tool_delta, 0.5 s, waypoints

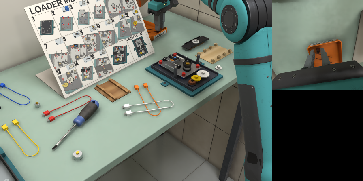R 99 575 1217, 0 100 0, -65 0 -76, 21. Base. Camera 1460, 0 61 80, 100 0 0

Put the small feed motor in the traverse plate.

R586511426500500495500 B500500500
